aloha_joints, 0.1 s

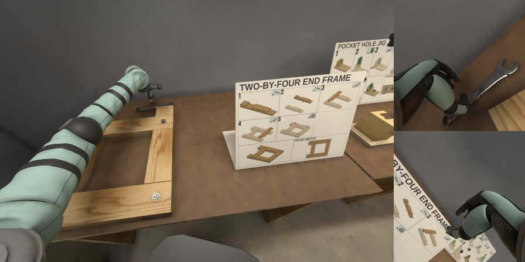R joints 120 98 -77 104 114 -73 36, 538 -322 367, 33 -6 -94, 89 35 29, 16, tips 13 19 104, 13 60 105, 5 36 62. L joints 72 47 -36 50 65 -79 59, 724 385 48, 1 -1 -100, -92 -40 0, 17, tips 13 -19 90, 14 -60 92, 5 -37 62. Torso joints 200. Base. Camera 172 17 459, 66 16 -74, 19 -98 -4
[1.264, 0.826, -0.636, 0.876, 1.136, -1.383, 1.032, 0.21, 0.013, -0.019, 0.090, 0.014, -0.060, 0.092, 0.005, -0.037, 0.062, 2.100, 1.702, -1.345, 1.821, 1.993, -1.272, 0.636, 0.20, 0.013, 0.019, 0.104, 0.013, 0.060, 0.105, 0.005, 0.036, 0.062, 0.200, 0.000, 0.000, 0.000]

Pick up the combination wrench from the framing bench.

[1.256, 0.822, -0.638, 0.875, 1.129, -1.371, 1.031, 0.21, 0.013, -0.019, 0.090, 0.014, -0.060, 0.091, 0.006, -0.037, 0.063, 2.100, 1.701, -1.345, 1.821, 1.992, -1.272, 0.636, 0.20, 0.013, 0.019, 0.104, 0.013, 0.060, 0.105, 0.005, 0.036, 0.063, 0.200, 0.000, 0.000, 0.000]
